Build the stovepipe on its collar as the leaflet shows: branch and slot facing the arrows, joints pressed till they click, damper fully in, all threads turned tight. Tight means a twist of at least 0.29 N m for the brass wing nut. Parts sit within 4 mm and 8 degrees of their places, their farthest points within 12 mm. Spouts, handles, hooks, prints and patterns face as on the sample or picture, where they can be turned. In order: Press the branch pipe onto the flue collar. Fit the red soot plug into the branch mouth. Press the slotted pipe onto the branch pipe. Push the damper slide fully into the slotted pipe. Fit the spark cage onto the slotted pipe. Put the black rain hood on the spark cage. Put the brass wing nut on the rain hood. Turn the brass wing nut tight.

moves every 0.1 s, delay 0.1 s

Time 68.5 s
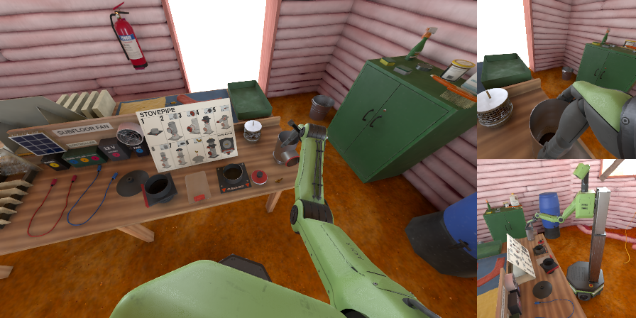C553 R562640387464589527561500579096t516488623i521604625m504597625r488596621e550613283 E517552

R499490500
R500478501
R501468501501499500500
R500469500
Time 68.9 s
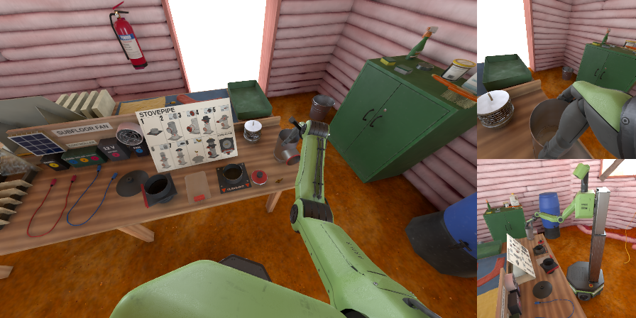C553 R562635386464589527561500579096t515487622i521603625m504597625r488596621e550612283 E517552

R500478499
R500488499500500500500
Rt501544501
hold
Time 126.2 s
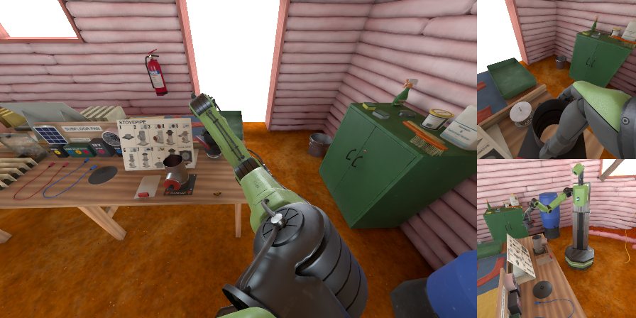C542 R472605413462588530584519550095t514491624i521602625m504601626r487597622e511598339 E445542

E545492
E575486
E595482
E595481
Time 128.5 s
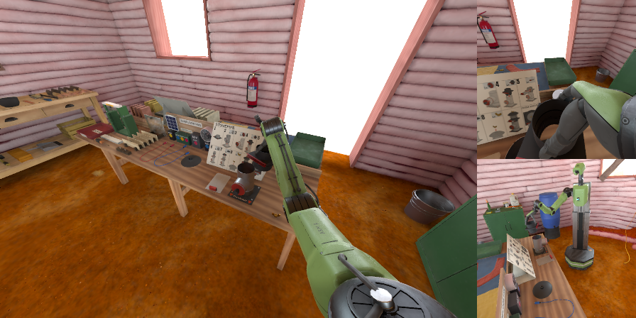C537 R531607413465588533581511558095t514491624i521602625m504601626r488597622e546602322 E474536

R457500508506481496500
R468504505505486497500
R480508503503492499500
R489509501502496500500
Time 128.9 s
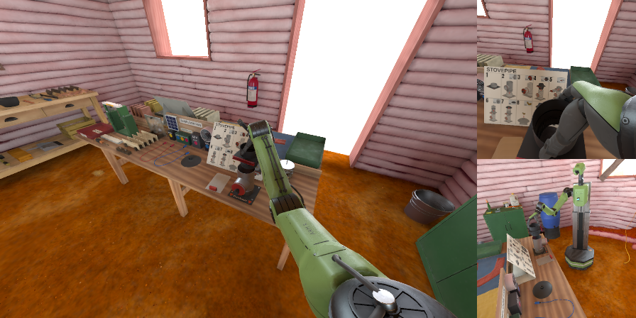C537 R513609418461588529561501579095t514491624i521602625m504601626r488597622e536604322 E474536

R496507499
R500503498
R500499499500500500500
R500498499
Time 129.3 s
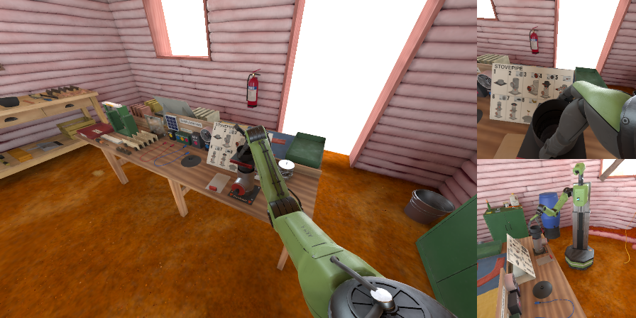C537 R511612418461587529559500581095t514491624i521602625m504601626r488597622e536606321 E474536

Rt501548500i500473503r501493501
hold
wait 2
R501496498
hold
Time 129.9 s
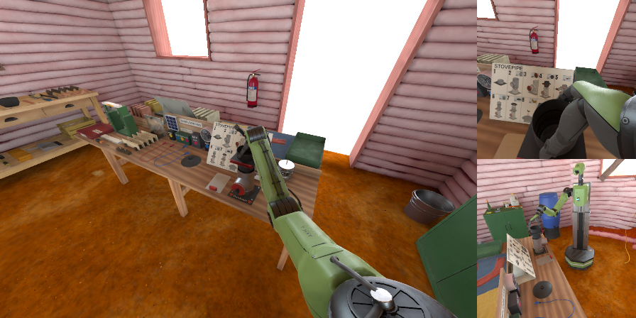C537 R511612418461587529559500581095t514491624i521602625m504601626r488597622e536606321 E474536

hold
hold
R500501499
R500504499501500500500
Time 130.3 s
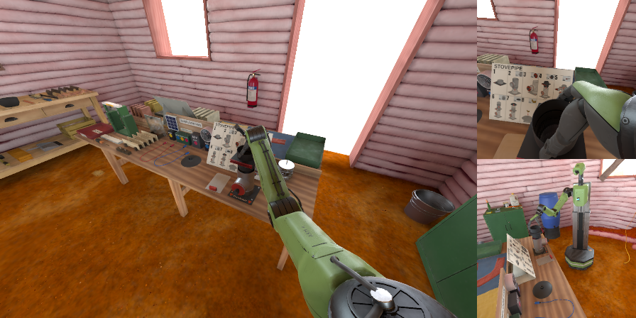C537 R511612418461587529559500581095t514491624i521602625m504601626r488597622e536606321 E474536

R500507498
R500507498501500500500
R500506499
R499504499
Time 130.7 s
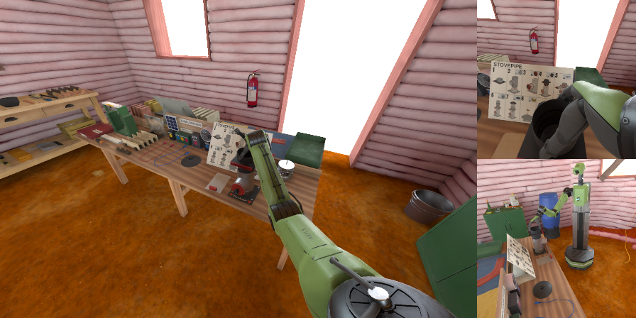C537 R511616418461587530559499581095t514491624i521602625m504601626r488597622e537608319 E474536

R499501499
hold
hold
R500501499
R500506499
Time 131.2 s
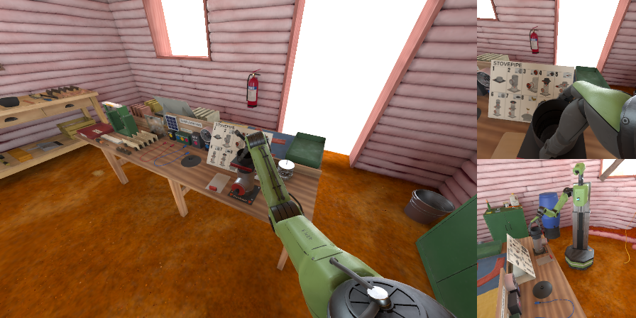C537 R511617418460587530559499581095t514491624i521602625m504601626r488597622e537609319 E474536

R500511499500500500500i499474504m500477500r500493501
R500513499
R500514498
R500516498
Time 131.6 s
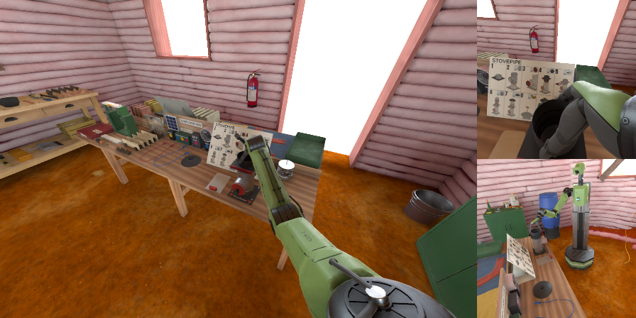C537 R511622418460586531559499581095t514491624i520603625m503601626r487597622e537611318 E474536

R500522499499500500500
R499525500
R499525500t501553498i499468503m501481498r500494500
hold
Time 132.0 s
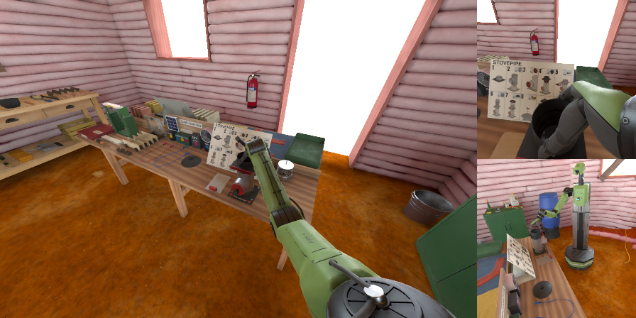C536 R510623420459585533559497581095t517493624i521604625m504601626r487597622e537612319 E474536

hold
hold
R500516501
R500508501
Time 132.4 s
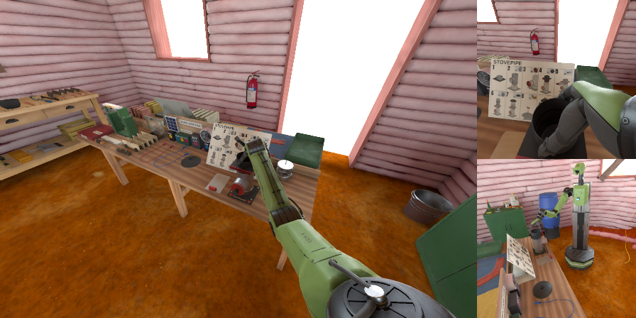C536 R510623419459585532558498581094t517494625i521605624m504603625r487599621e536611319 E474536

R501501501
R501495501
R500494500500500499500
R499494500
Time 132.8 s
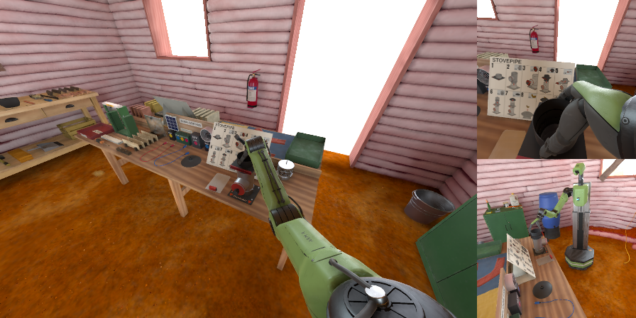C537 R511622418460587530559500581094t514494624i520604624m503603625r486599621e537610318 E474536

R500494500
hold
R500496500t503539501i500476504m501485500r501494501
R500497500t501513502i500492502m500495500r500498500
R499499499500500500500t500499500i500501500m500501500r500501500
Rt500499500i500502500m500502500r500502500
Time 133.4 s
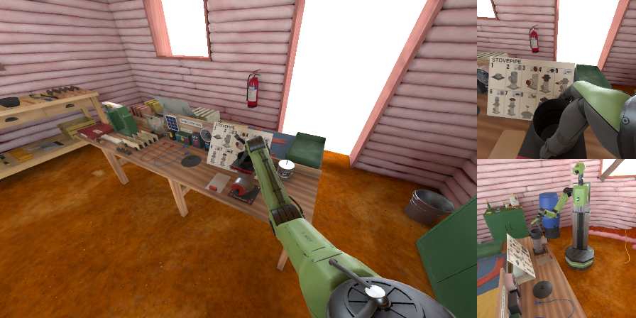C537 R511622418460587530559499581096t514493624i520604624m503603625r486599621e537610318 E474536

Rt500498500i500502500m500503500r500504500
Rt501498499i500502499m500504499r500504500
Rt501489495i501507495m501511495r501514496
Rt502489494m501508496r501512496
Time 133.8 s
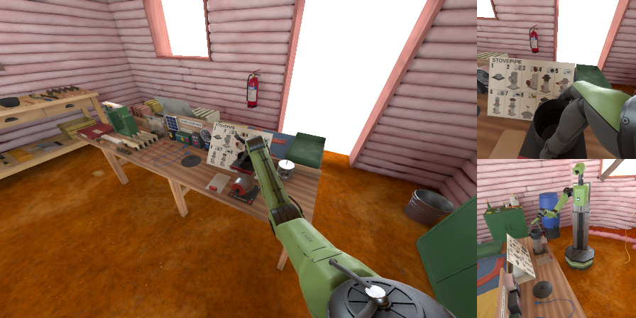C537 R511621418460587530559500581096t513488623i520609623m503608624r486604621e537610318 E474536

Rt501493496i501504497r501508497
R500497500t501499499i501500500
R500492500
R500483500m500499500
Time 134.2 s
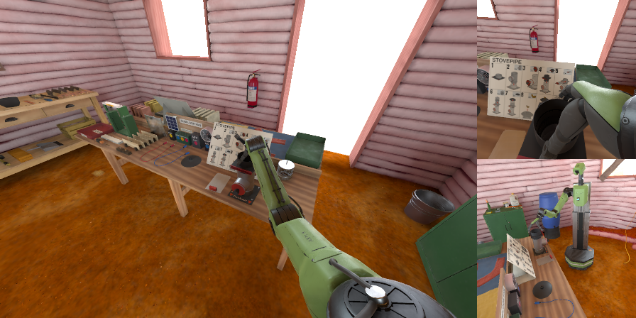C537 R511620418460587530559500581096t515480620i521614619m504614621r487615618e537610318 E474536

R500478499
R500474500
R500475500
R500481500
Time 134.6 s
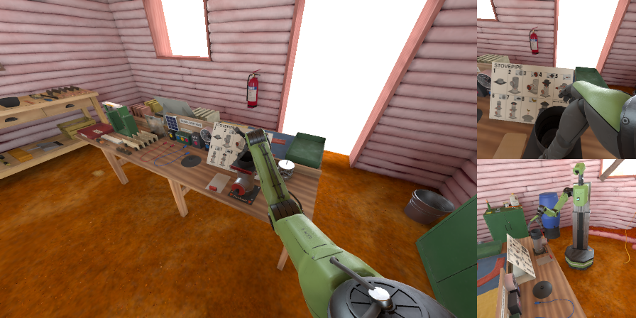C537 R511611418460587530559499580096t515480619i521613619m504614621r487615618e536606321 E474536

R500488499
R500494500
hold
hold
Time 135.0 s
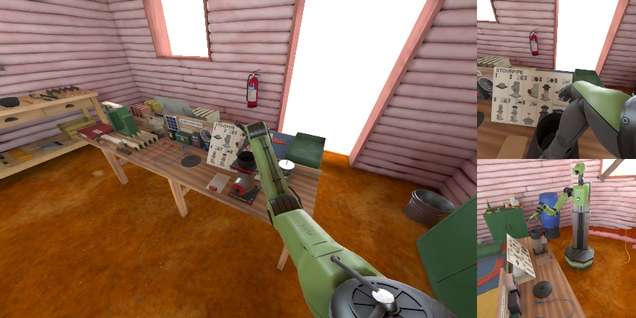C537 R511607418460587530559499580096t515480619i521613619m504614621r487615618e536604322 E474536

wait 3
R500501500
hold
R500501500
hold
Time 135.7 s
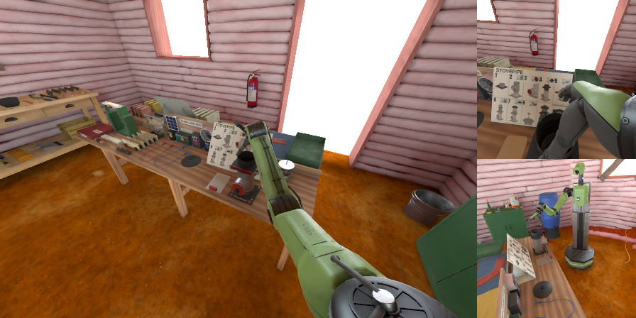C537 R511607418460587530559499580096t515480619i521613619m504614621r487615618e536604322 E474536

hold
R499500500
B502500503
B505500509
B508500518
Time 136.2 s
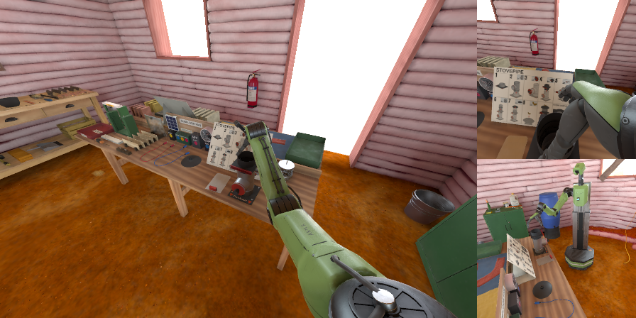C537 R510607418460587530559499581096t515480619i521613619m504614621r487615618e534604323 E474536

B511500526
R498500501 B515500533
B518501540
B521501547
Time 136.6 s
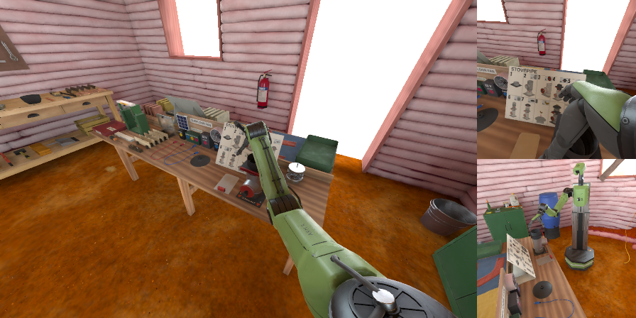C537 R510607418460587530559500581096t515480619i521613619m504614621r487615618e533604324 E474536

R498501500500499499500 B524501552
B527501556
R499500500500500500500 B529502563
B532502569
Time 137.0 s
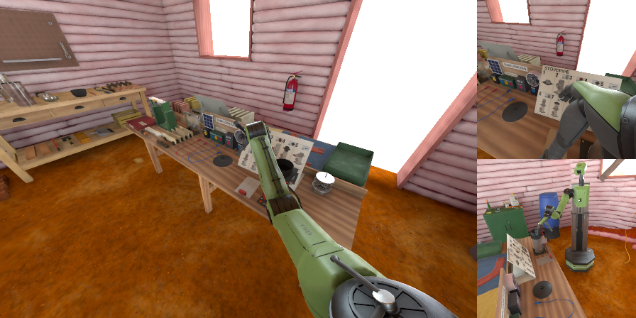C537 R510607418460587529558499581096t515480619i521613619m504614621r487615618e531604325 E474536

B534502573
R498500500 B535503575
B536503580
B538503581
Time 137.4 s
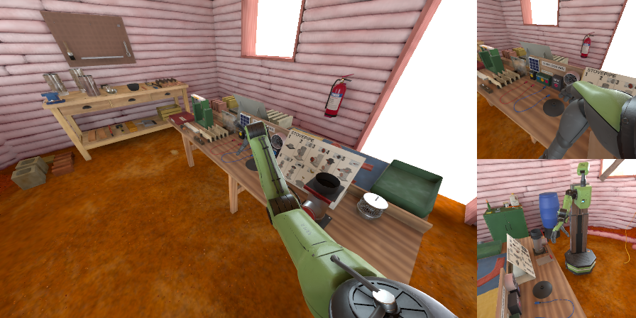C537 R510607418460587529559499581096t515480619i521613619m504614621r487615618e531604325 E474536

B539503582
B540503585
B540504586
B540504586
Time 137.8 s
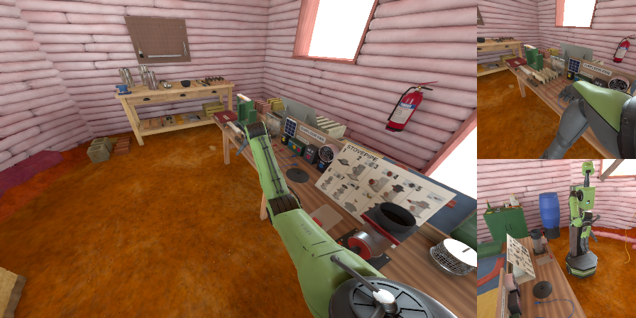C537 R510607418460587529559499581096t515480619i521613619m504614621r487615618e530604325 E474536

B540504585
B539503582
B538503580
B537503579
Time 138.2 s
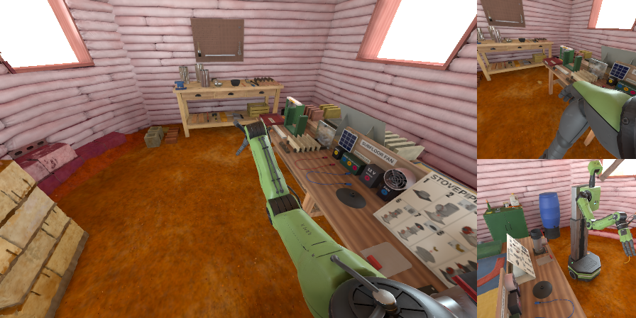C537 R510607418460587529559499581096t515480619i521613619m504614621r487615618e531604325 E474536

B536503577
B534503572
B532503568
B530503563
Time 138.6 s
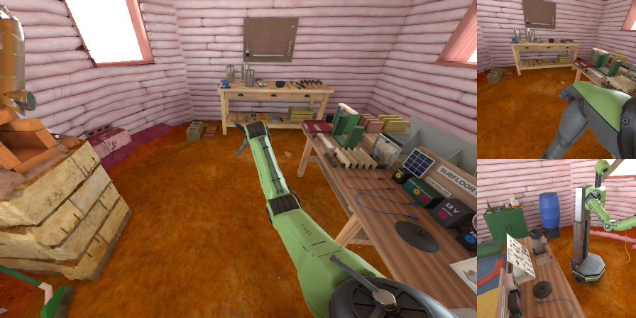C537 R510607418460587529559499581096t515480619i521613619m504614621r487615618e532604324 E474536

B527502557
B525502551
R501499499 B522502546
B519502541
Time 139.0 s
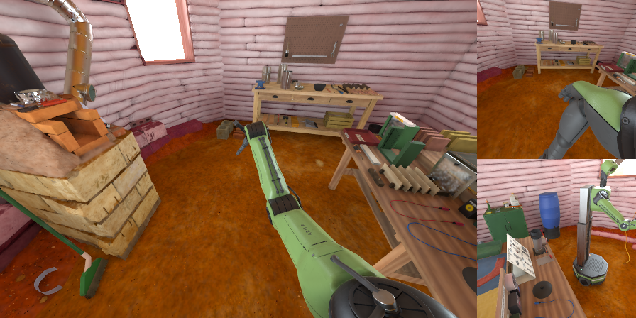C537 R510607418460587529559499581096t515480619i521613619m504614621r487615618e533604324 E474536

B515501533
R501499499 B512501527
B509501520
B506501515
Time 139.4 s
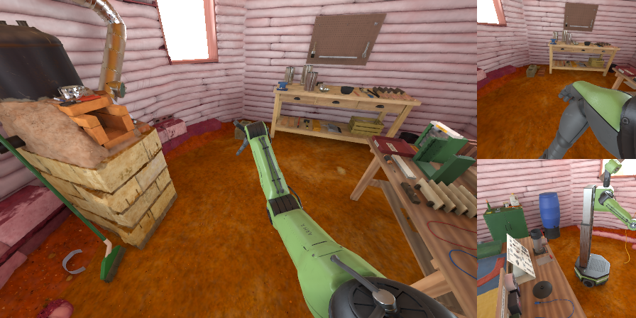C537 R510607418461587529559499581096t515480619i521613619m504614621r487615618e536604322 E474536

R501500500
B501501500
B501501494
B503501487
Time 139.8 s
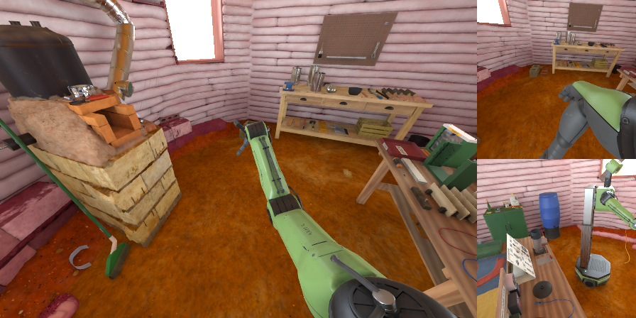C537 R511607418461587530559499581096t515480619i521613619m504614621r487615618e536604322 E474536

R500500500500500500500 B504501479
B506501472
R501500500 B507501465
B509501459
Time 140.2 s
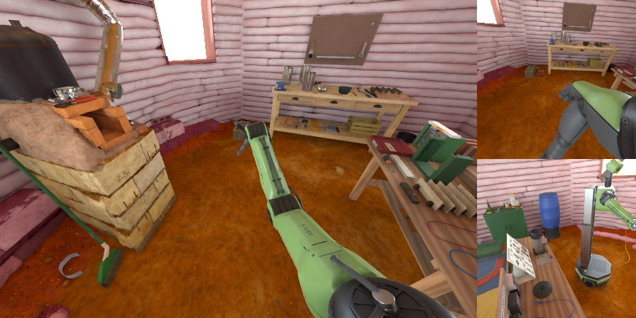C537 R511607418461587530559499581096t515480619i521613619m504614621r487615618e537604322 E474536

R501500500 B509501452
B511501446
B512500440
B513500435
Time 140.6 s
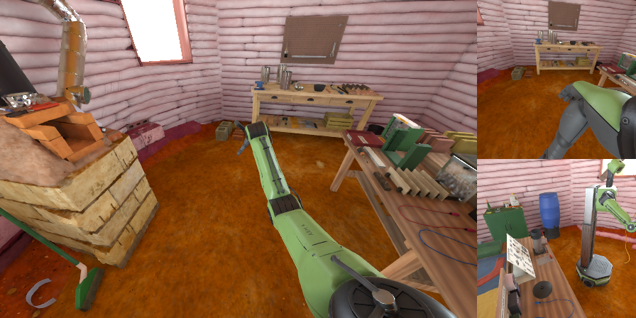C537 R511607418461587530559499581096t515480619i521613619m504614621r487615618e538604322 E474536

R501500500 B514500429
B515500425
B516500420
R500500500500500500500 B516499416
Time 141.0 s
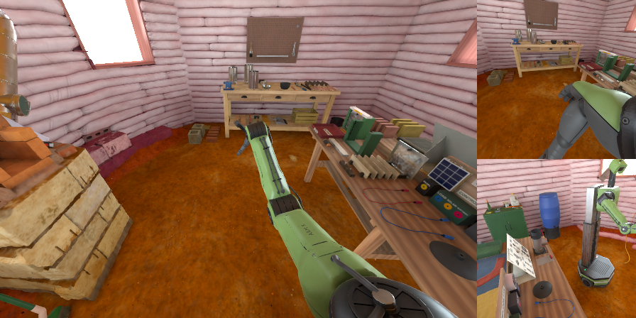C537 R511607418461587530559499581096t515480619i521613619m504614621r487615618e538604322 E474536

B517499412
R501500500 B518499409
B518499408
B518499406
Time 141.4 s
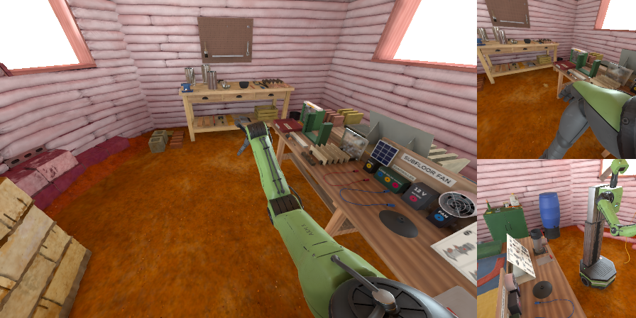C537 R511607418461587530559499581096t515480619i521613619m504614621r487615618e539604322 E474536

B519499404
B519499404
B519498403
B519498403
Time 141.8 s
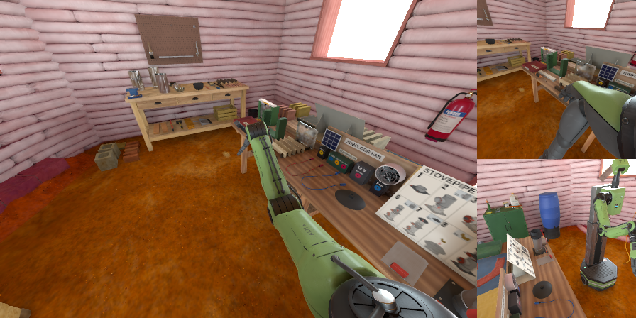C537 R511607418461587530559499581096t515480619i521613619m504614621r487615618e536604322 E474536

B519498405
B519498407
B519498409
B518498412
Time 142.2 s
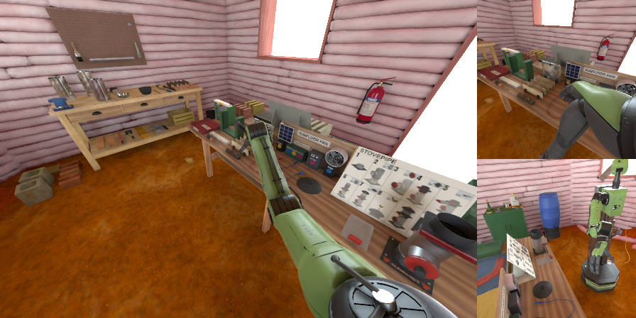C537 R511607418461587530559499581096t515480619i521613619m504614621r487615618e539604322 E474536

B517499415
B516499420
R500499499 B516499423
B515499427
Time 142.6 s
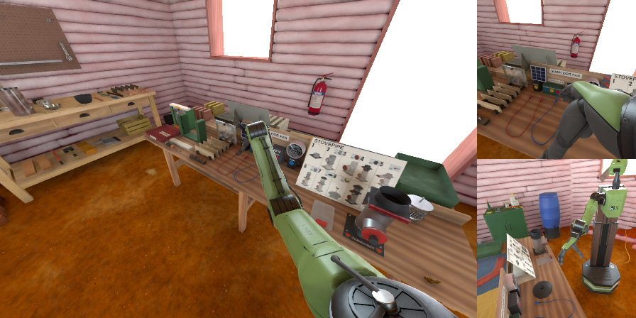C537 R511607418461587530559499581096t515480619i521613619m504614621r487615618e538604322 E474536

B514499432
B513499437
B512499443
B511499449
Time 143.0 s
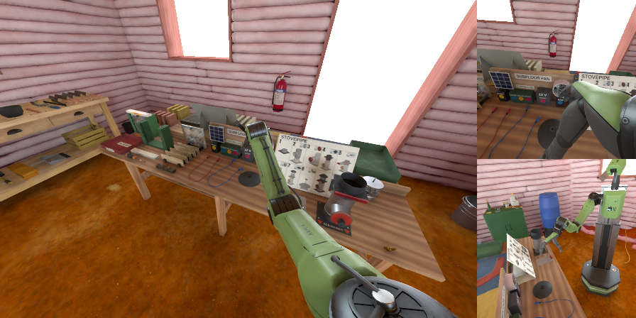C537 R511607418461587530559499581096t515480619i521613619m504614621r487615618e538604322 E474536

R499500500 B509499455
B508499461
B507499468
R500499499 B506499475
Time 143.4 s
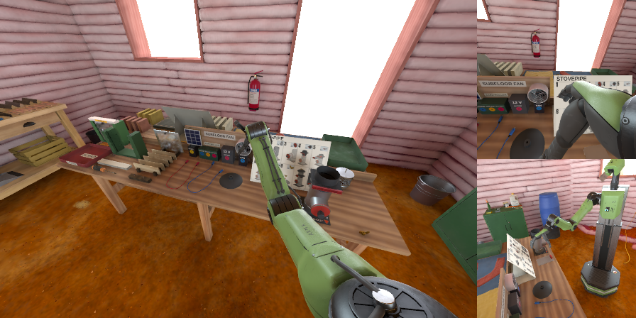C537 R511607418461587530559499581096t515480619i521613619m504614621r487615618e537604322 E474536

B504499481
R499500499 B503499488
R498500499500500500500 B501500495
hold
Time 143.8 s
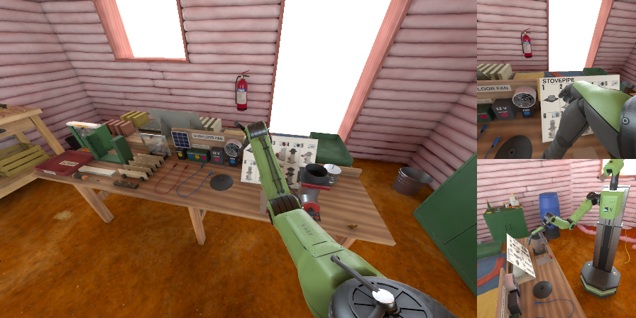C537 R511607418461587530559499581096t515480619i521613619m504614621r487615618e535604322 E474536

hold
hold
hold
hold
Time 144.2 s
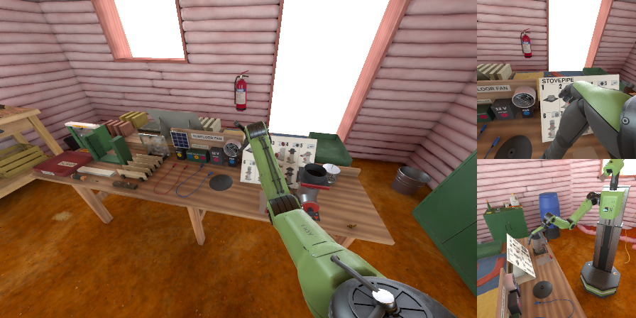C537 R510607418460587530559499581096t515480619i521613619m504614621r487615618e535604322 E474536

hold
Rt500501501i500498502m500500501r500496501
Rt500504503i501496503m501497502r500474502
Rt500507504i502494504m502495503r501438485
Rt500507503i502494503m502494503r502435459
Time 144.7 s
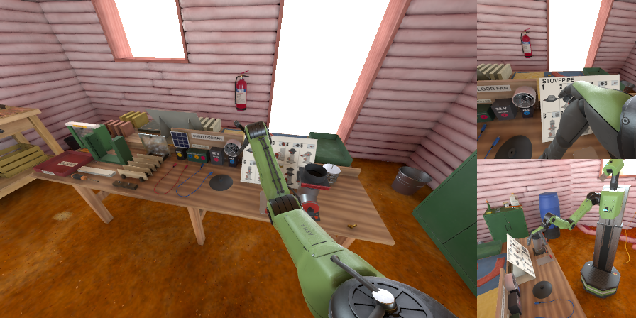C537 R510607418461587530559499581096t515482620i522611622m504612622r487596620e535604322 E474536

Rm501495503r503458453
Rt500502501r502487465
hold
Rr500500494
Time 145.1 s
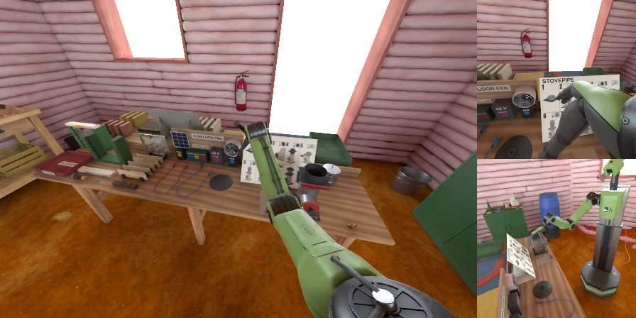C537 R511607418461587530559499581096t515488623i523606624m506607625r490540573e535604322 E474536

Rr500500498
R501503499500500499500t500508501i500488501m500492499
R503508496500499498500t500512501i500484501m500488499
R507516492500498496500t500512501i500486501m500489500
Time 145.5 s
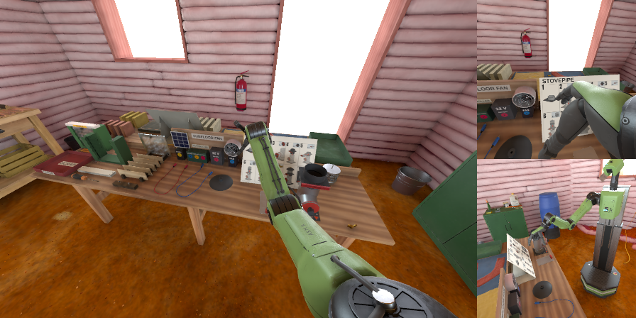C537 R511608417461587529559499581092t515492624i523598625m506601625r490540567e536605322 E474536

R512525488500497494500t500512500i500488500m501487500
R515533484500496492500t500513500i500488500m501487500
R517538480500495490500t500512500i500489500m500488500
R519540477500494489500t500512500i500488500m500488500
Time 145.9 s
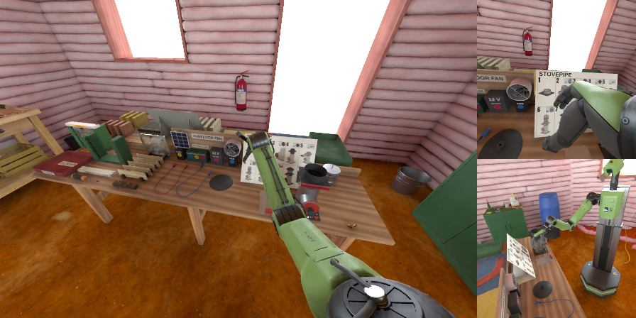C537 R516620412469591528554493584059t515509624i523581625m507585625r490540567e543615314 E474536

R520540476499494489500t500511500i500489500m500488500
R519540475499493489500t500510500i500495500m500490500
R519540475499493489500t500504500i500497500m500495500
R519540474499493489500t500503500m500497500
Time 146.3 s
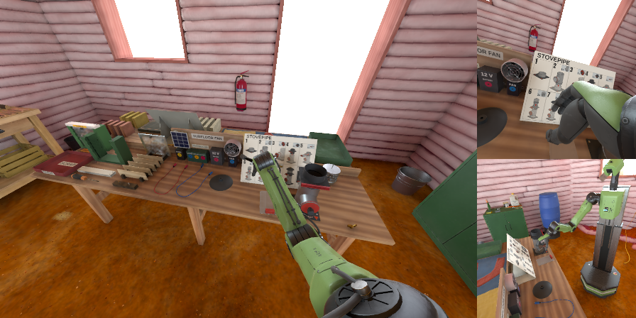C537 R525637401481595525544485589034t515521624i523571626m506571625r490540567e553624302 E474536

R519538473498492489500i500497500
R519537472498492490500t501513497i500493498m500493498r500500497
R519537471498492490500t500505499i500498499m500498499r500500499
R518535472498492491500t500499500i500502500m500501500
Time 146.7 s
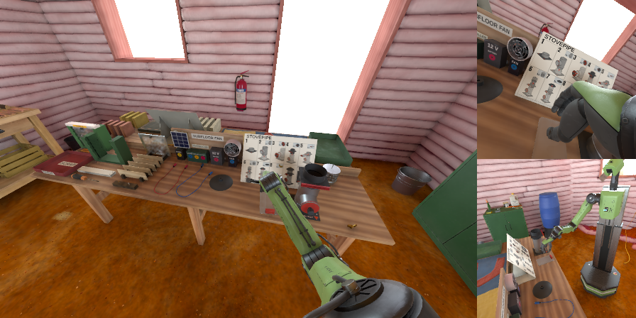C537 R533651391492597522533482593027t515525624i523567625m506568625r490540566e561628293 E474536

R516531474498492492500m500504501r500500501
R513525479498494493500r500500501
R509517485498496495500
R504509491499497497500
